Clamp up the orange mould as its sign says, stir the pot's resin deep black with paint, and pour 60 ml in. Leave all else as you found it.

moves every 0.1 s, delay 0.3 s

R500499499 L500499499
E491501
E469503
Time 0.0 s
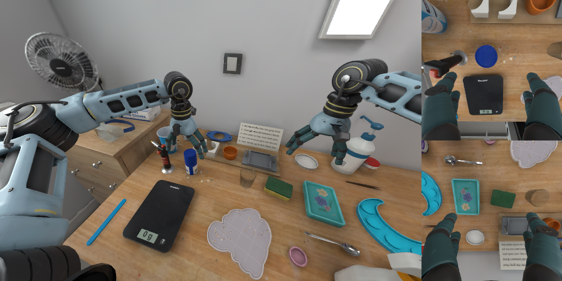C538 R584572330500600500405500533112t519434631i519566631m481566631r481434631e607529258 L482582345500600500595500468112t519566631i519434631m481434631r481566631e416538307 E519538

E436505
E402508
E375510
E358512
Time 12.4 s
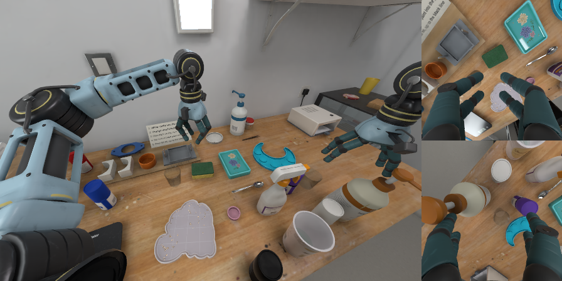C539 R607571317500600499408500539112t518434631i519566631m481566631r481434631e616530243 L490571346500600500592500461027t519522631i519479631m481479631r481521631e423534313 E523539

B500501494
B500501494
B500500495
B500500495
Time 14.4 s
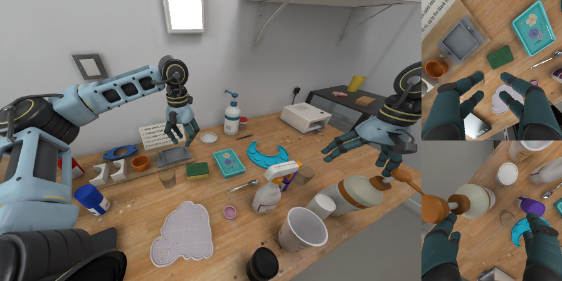C539 R607571317500600500408500539112t518434631i519566631m481566631r481434631e616530242 L478576346500600500596500472027t519522631i519479631m481479631r481521631e415537310 E523539

L439520501500483501500
L439520501500484501500
L439520501500484501500
L438520502500483501500
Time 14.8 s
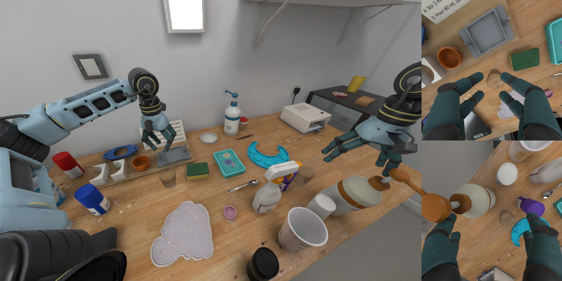C539 R607571317500600500408500539112t518434631i519566631m481566631r481434631e616530243 L457583347501600500600499492027t519522631i519479631m481479631r481521631e401545299 E523539

L438520502500483501500
L439520502500483501500
Rt500501500 L439520501500483501500
L441520501501484501500e492511478
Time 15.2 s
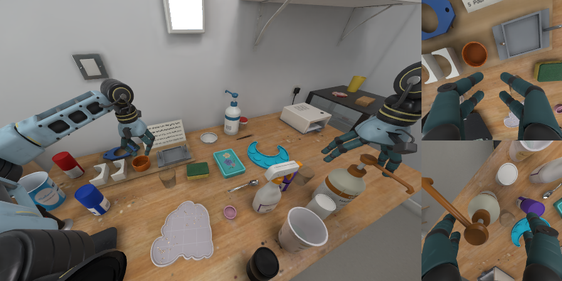C539 R607571317500600500408500539112t518433631i519566631m481566631r481434631e616530243 L436590348501600500599499512027t519522631i519478631m481478631r481521631e393551288 E523539

L451522501501487501500
L464522501501490501500
L480518500
L491513499
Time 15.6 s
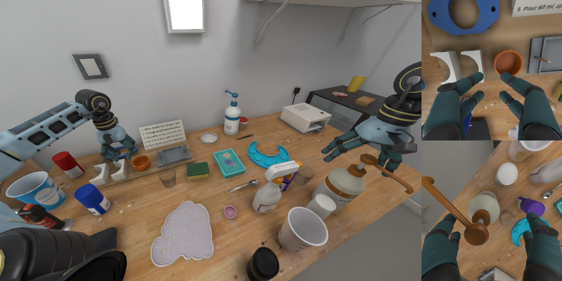C539 R607571317500600500408500539112t518434631i519566631m481566631r481434631e616530243 L415597349501600500595499532027t519522631i519478631m481478631r481521631e388554279 E523539

hold
L501502499
hold
hold
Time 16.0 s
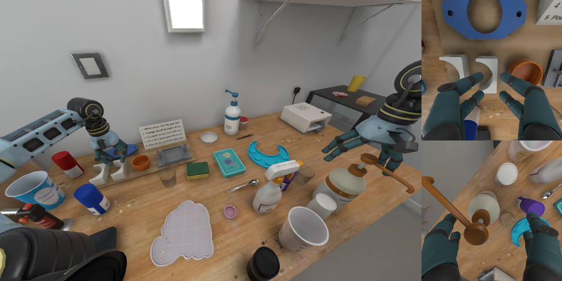C539 R607571318500600500408500539112t518434631i519566631m481566631r481434631e616530243 L407603349500600500592500538027t519522631i519478631m481478631r481521631e387555275 E523539

hold
hold
L501498499
hold
hold
L501499499
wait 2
